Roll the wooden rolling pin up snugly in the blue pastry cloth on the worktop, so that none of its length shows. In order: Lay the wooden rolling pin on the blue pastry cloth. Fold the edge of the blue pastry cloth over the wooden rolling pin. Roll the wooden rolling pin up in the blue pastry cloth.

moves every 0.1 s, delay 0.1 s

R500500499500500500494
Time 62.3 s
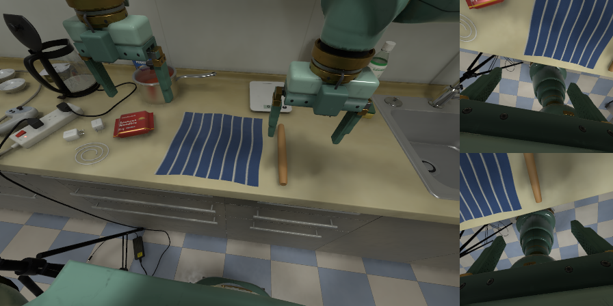C552 R536563310500600501599500484110e601506279 L455553328500600500599500485110e392515297

R501504504
R503510511500500500483 L500499499
R505517521
R506525530500500500489
R507529534
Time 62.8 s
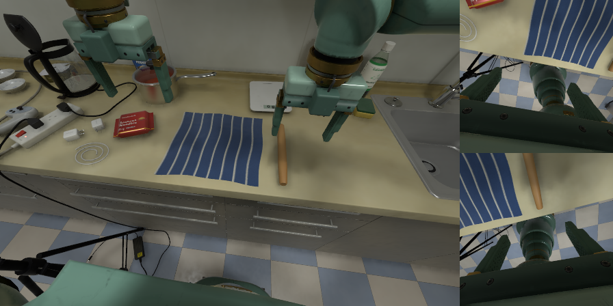C552 R537568317500600500599500484082e600508281 L455553328500600500599500485110e392515297

R508530535501499500489
R508530535501499500500
R508531536501500500489
R507531535501500500500
R507532534
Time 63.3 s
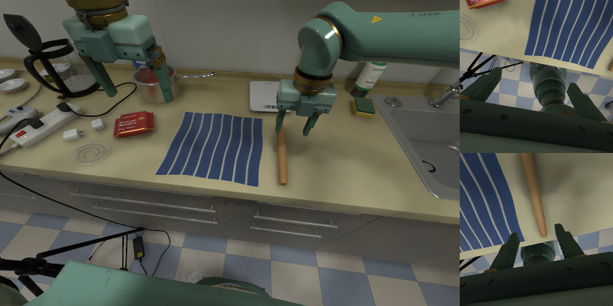C552 R542585335500600500599500484060e595518287 L455553328500600500599500485110e392515297

R506535530
R505539524
R504537517501499500500
R503529512
R501518507
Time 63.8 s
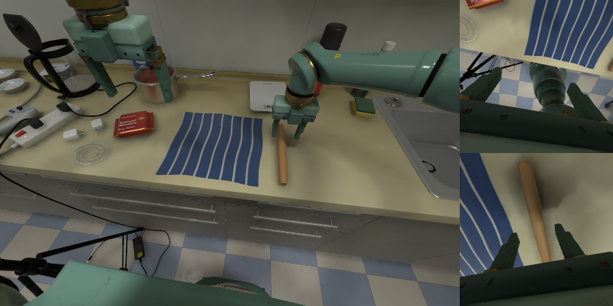C552 R545604348500600500599500485060e588530293 L455553328500600500599500485110e392515297

hold
hold
R500499500
hold
R500501500
R501507499
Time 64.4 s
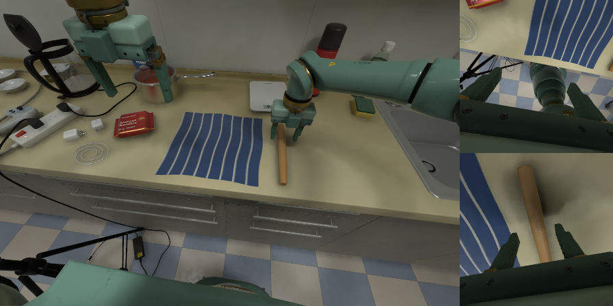C552 R545607350500600500599500485060e587533294 L455553328500600500599500485110e392515297

R502513499
R502517499
R501518499
R500515498
R500510499500500501500
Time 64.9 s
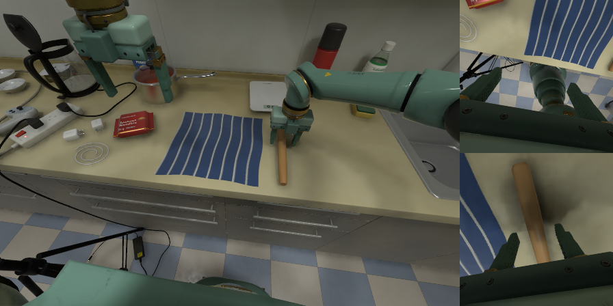C552 R546614349501600500599500485060e586537294 L455553328500600500599500485110e392515297

R500504500
hold
R500500499500500500460
R500500499500500500460
R500500499500500500476
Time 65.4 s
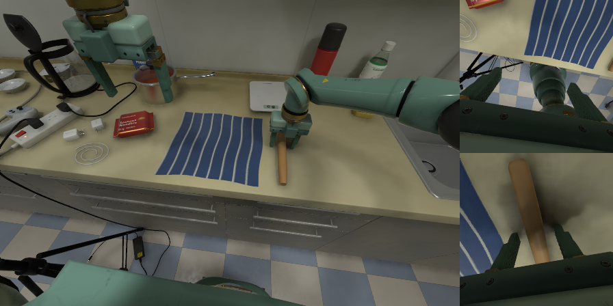C552 R546616349500600500599500485043e586539294 L455553328500600500599500485110e392515297

hold
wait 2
R500492500500503500490 L497505499500504500494
R498485499500507500500 L494511500500510500484
R489478497500513500500 L491516500500515500500
R478476495500517499500 L489520499500518500490
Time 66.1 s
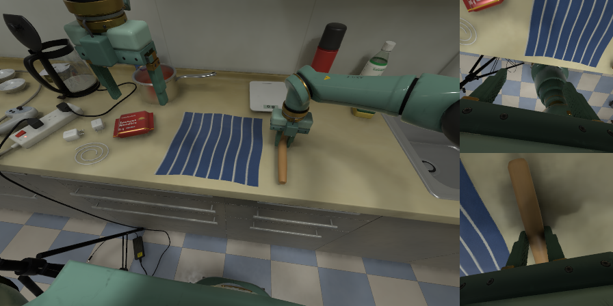C552 R545614349500600500598500481026e587538294 L453555328500600500598500478094e390517297

R465478492499519499500 L487522499500520500500
R455482490499520500500 L487522500500520500489
R451490489500520500500 L488522500501520500500
R450496489500520500500 L488522500501519500490
R449500489500519500500 L488522499500519500500
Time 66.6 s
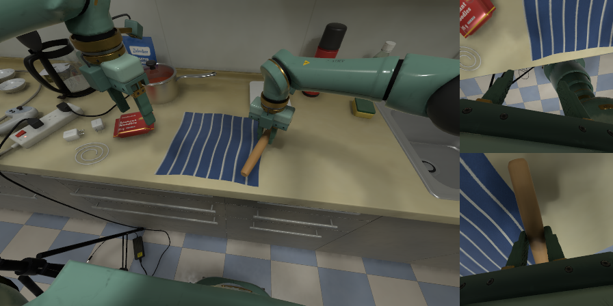C552 R527604345501600500585499448026e577533297 L447567328500600500584500445073e385527295

R449501488500519500500 L488522499500520500489
R449502488500519501500 L488522500500520500500
R451501489501520501500 L488522500500520500490
R460501491501520500500 L488522500500520500500
R471501493500522500500 L488522499501520500490
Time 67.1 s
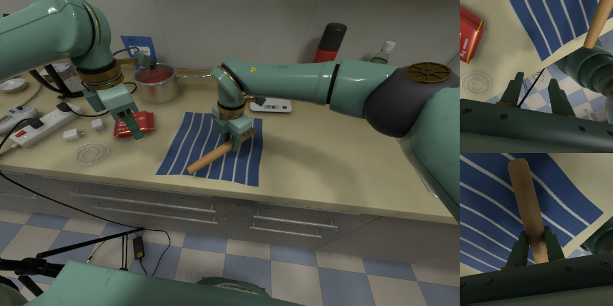C552 R500605340500600500561500421026e557536299 L441579328500600499558499419042e381536291

R485500496500533501500e488509500 L488522499501519500500
R496499499500544500500 L489521500501519500494
R501499500500543500500 L491518500500516500500
R500499500500534500500 L493513500500512500500
R500499499500520500500 L496507499500507500500
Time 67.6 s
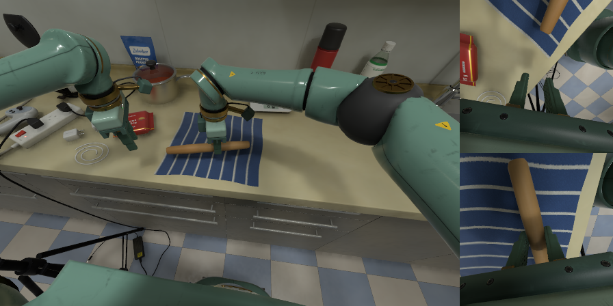C552 R492605338500600500503500400026e550539298 L435591328500600500527500404026e377543286

hold
hold
L500499500
hold
hold
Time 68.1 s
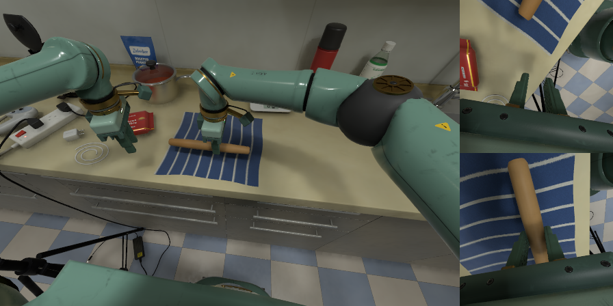C552 R492605338500600500485500401026e550539298 L433592328500600500521500402026e376544285

hold
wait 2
R501508499 L500501499500503500500
R502517499 L500503499500507500500
R503520500501499500500 L500505499500511500500
R502519500 L500507499501514500500
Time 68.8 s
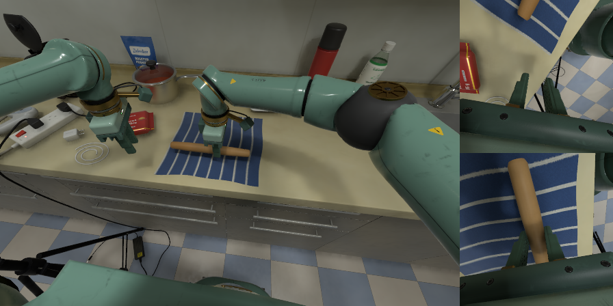C552 R492610338500600500485500401026e550541298 L433593328500600500515500401026e376544285

R501514500 L500507498501515500500
R500510499500500500520 L499506498500515500500
L499505499500513500500
L500504499500509500500
L500503499500505500500
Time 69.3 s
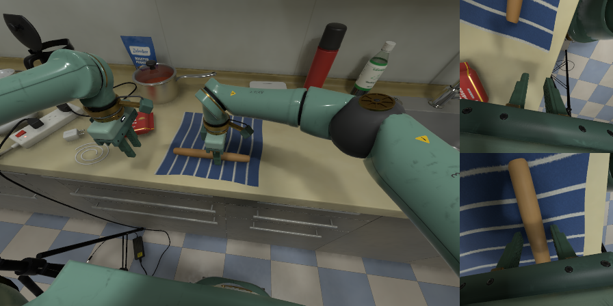C552 R493616338500600500486500401046e550545298 L433597328500600500489500401026e376546284

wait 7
L500499499
hold
hold
L501499499
hold
hold
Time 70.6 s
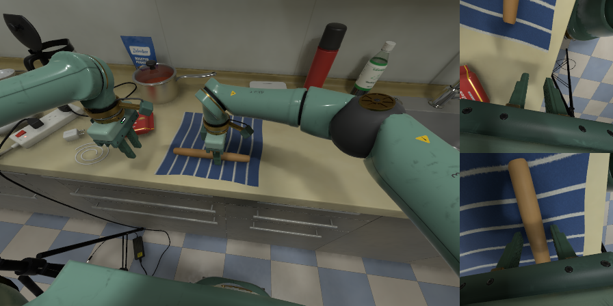C552 R493616338500600500486500401046e550545298 L433597328500600500487500401026e376547284

R502492499 L505502499
R505484498500500500497 L511506498
R512478494500500500507 L518510497
R519477487499500500490 L523512497
R525483477499500500493 L525513496
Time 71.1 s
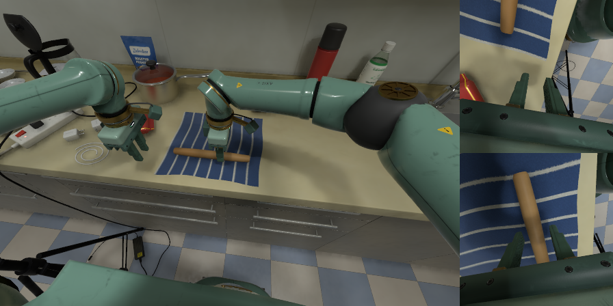C552 R496609337500600501486501401043e554541298 L439601327500600500486500401026e378548286

R528493469499500500490 L525514496
R526503464e540503496 L524515496
R521510465499500500494 L523515496
R514516470 L519517497
R509518478 L515519498
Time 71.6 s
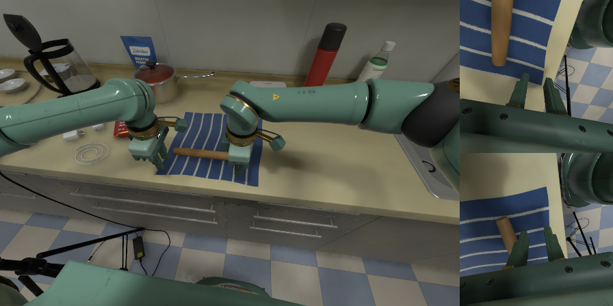C552 R508609320500600500486500401026e574540297 L451609325500600500486500401026e386554293

R504517488 L510517498
R502512496 L507513498
R500506499500500500500
R500502499 L501502499
hold
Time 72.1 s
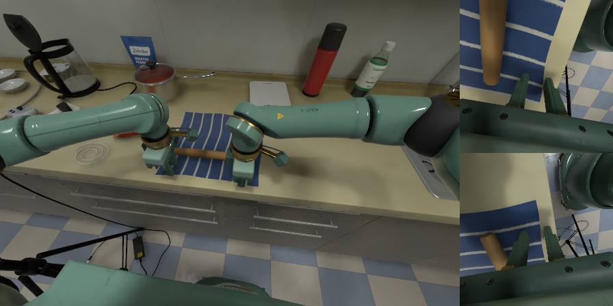C552 R510615316500600500486500401026e577544296 L455616325500600500486500401026e390559295

R500500499
R500501500
R500504502 L500503498
R500507503 L500507496
R501506503 L500507497
R501504501 L500504499
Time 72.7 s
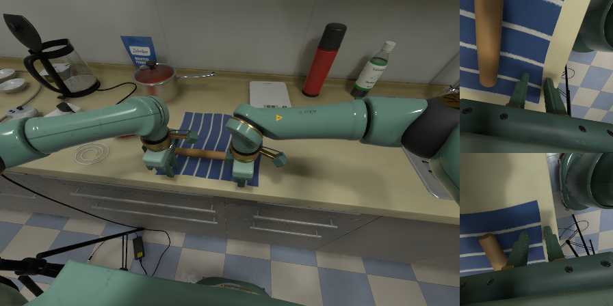C552 R510617317500600500486500401026e577545296 L455617324500600500486500401026e389560295

R500503500 L500503499
L500503499
hold
hold
R500503500500500500493 L500503500499500500493
R500503502 L500503502
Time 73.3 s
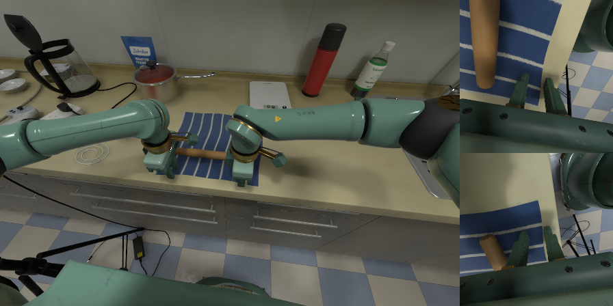C552 R510618318500600500486500401026e576545297 L455618324500600501486501401026e389560295

R501502502499500500493 L500502503499500500491
R501502503 L500502503
R501502504499500500496 L500503503500500500495
R501502504 L500502504
R501503503500500500495 L500502503500500500495
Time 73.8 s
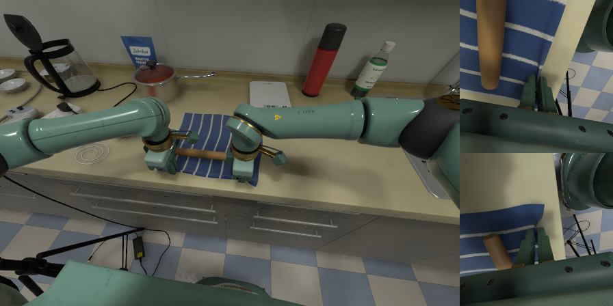C552 R510618319500600500486500401007e576545297 L455618325500600500486500401006e390560295

R500502504 L500502504
L500503503
R501503502 L500502502
hold
hold
R501497503 L500496503
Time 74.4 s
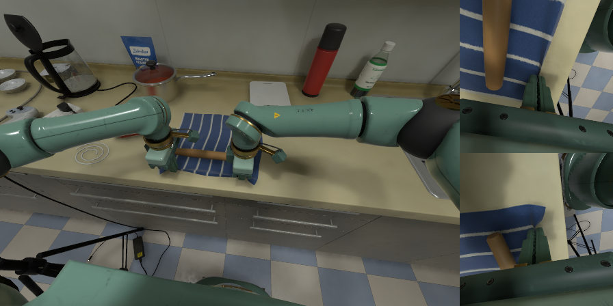C552 R510618320500600500486500401002e576545297 L456618327500600500486500401002e390560296

R502491506 L501490506
R502484512 L502484512
R503481516 L502481518
R503483521 L503483523
R503488526 L503488527
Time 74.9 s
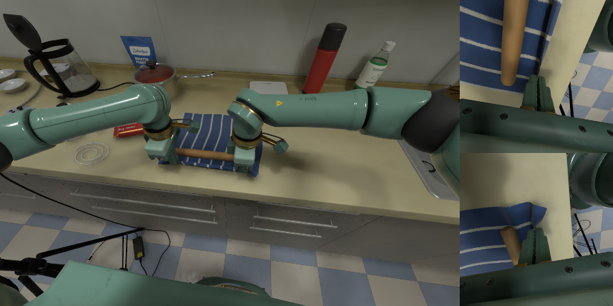C552 R511612325500600500486500401002e575541297 L456612331500600500486500401002e392557298

R503493528 L504493530
R504498529 L504497530500500500500
R504504528 L504504528
R503509524 L504509525
R502512517 L503512518
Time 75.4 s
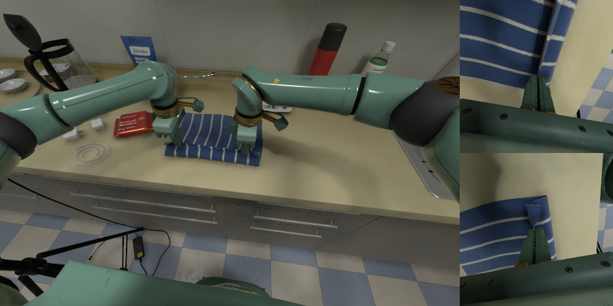C552 R513610339500600499486499401002e570540298 L458610347500600499486499401002e400556304

R501512510501500500514 L502512511501500500514
R501507505 L501507506
R501502503 L500502504
R501498503 L500498503
R500496503500500500503 L501495503501500500509
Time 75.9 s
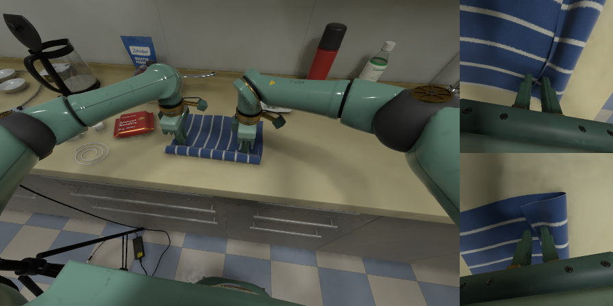C552 R514614345500600500486500401016e566543298 L459614353500600499486499401016e405559306

R500491502 L501488504504500500500
R501486500500500500506 L502480504507500499512
R504477497 L506476504512500498500
R509471493500500500519 L511477505515500498510
R520471487 L515481505517500498500
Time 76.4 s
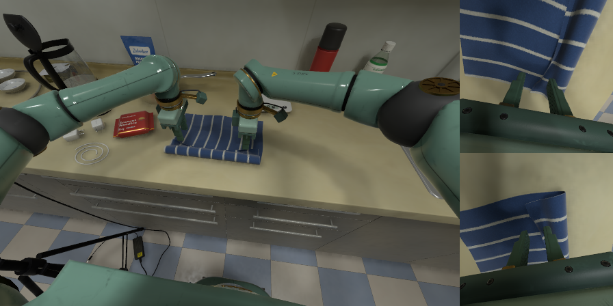C552 R515608346500600500486500401025e567539298 L460607355502600510486510401037e403556305

R530475481500500500519 L518485504518500498511
R536478477 L520488503519500497500
R538479475499500500520 L520488502519500497511
R539479474 L518490500518500497500
R539479474499500500519 L518491499518500497510
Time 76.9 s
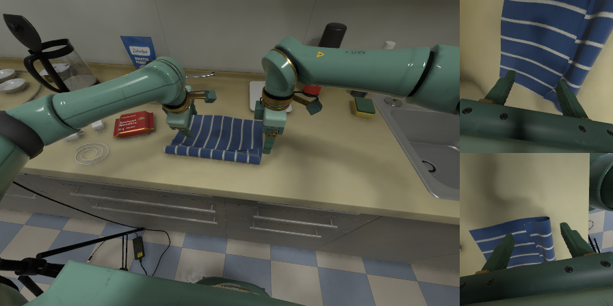C552 R530595336500600501486501401083e587529293 L469599358505591542488542410069e401558305

R539479475 L518491499519500497500
R537480476499500499508e536492476 L517491499519500498511
R530484480e528493479 L517491499519500498500
R520489487 L517491498518500497510
R510494494 L516491498518500497500
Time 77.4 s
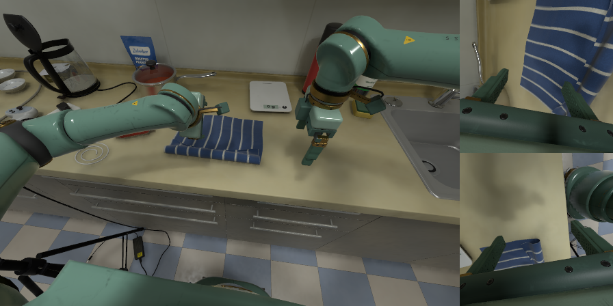C552 R548584324500600501486501401110e607523281 L479594358509571570490570430090e404563304

L514494497519500498503
L510497495519500497500
R500500499 L506500493519500497504
L503502492519500497500
L503503491518500498503
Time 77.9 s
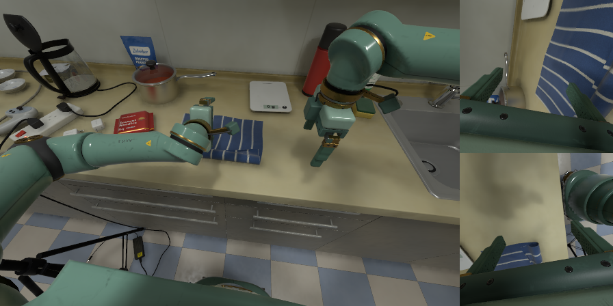C552 R551583322500600500486500401110e609522279 L485592356512543589494590457107e407572301

L503504492517500498500
L503505493515500498500
L501507496511500498500
L500507498506500499500
L500505499
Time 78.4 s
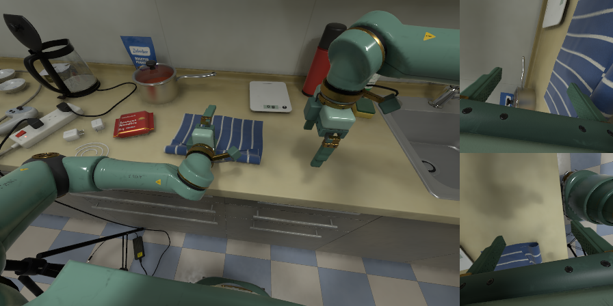C552 R551583322500600500486500401110e609522279 L487594352513516598498599484110e408579297

hold
hold
L502502513500501500500
L505504528500502500500e504487512
L507505539
